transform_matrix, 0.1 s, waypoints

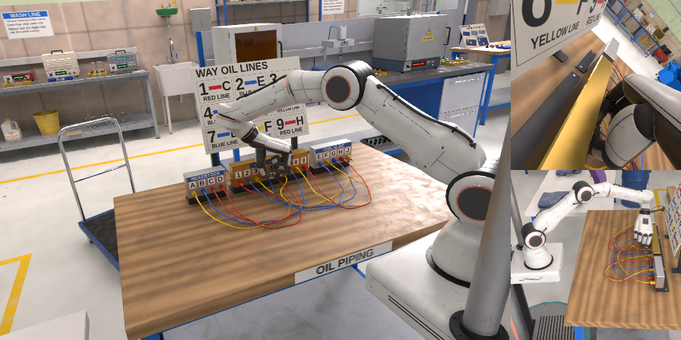R 694 109 47, -9 -5 -100, -10 -99 5, 0, tips 24 56 154, 27 77 158, 9 64 90, -14 60 80, -31 59 73. Base. Camera -291 678 590, 82 -41 -41, -47 -88 -6
matrix: 0.991 -0.098 -0.087 0.694 -0.102 -0.994 -0.045 0.109 -0.082 0.054 -0.995 0.047; gripper: 0.000; thumb: 0.024 0.056 0.154; index: 0.027 0.077 0.158; middle: 0.009 0.064 0.090; ring: -0.014 0.060 0.080; little: -0.031 0.059 0.073
base: 0.000 0.000 0.000

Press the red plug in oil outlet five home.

matrix: 0.993 -0.086 -0.086 0.694 -0.091 -0.995 -0.047 0.109 -0.082 0.054 -0.995 0.047; thumb: 0.024 0.057 0.154; index: 0.027 0.076 0.158; middle: 0.009 0.064 0.089; little: -0.030 0.058 0.074
